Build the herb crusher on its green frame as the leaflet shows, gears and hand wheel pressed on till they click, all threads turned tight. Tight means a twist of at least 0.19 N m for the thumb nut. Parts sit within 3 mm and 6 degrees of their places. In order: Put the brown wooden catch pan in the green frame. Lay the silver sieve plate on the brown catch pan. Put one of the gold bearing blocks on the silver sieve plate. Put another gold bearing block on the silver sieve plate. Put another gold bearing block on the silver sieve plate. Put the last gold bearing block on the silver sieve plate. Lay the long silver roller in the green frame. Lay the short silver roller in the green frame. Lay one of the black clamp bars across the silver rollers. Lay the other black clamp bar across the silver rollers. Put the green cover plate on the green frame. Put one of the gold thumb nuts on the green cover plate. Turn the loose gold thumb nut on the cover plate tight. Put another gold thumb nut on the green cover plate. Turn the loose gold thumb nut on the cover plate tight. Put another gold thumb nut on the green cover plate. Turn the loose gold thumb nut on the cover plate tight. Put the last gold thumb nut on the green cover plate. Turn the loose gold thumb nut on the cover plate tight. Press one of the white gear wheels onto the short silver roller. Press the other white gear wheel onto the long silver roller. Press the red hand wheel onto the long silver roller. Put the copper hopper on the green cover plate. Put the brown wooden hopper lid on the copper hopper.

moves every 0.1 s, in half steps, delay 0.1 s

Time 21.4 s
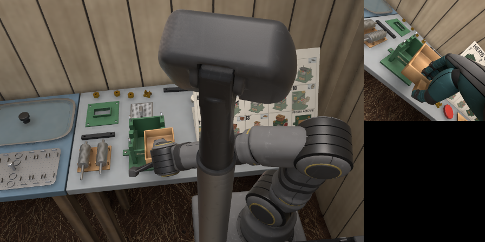C548 R474699385492600505492494599023t512521604i518556605m503557605e547615341

R464612490
R465604496
R470594499
R473584502e411532565
R482558503
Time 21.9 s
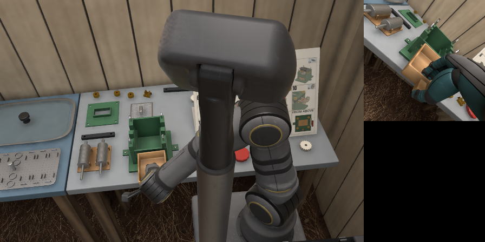C548 R466721383492600505492495600023t512521604i518556605m503557605e525618360

hold
R499510502
R502500501501500502500
hold
hold
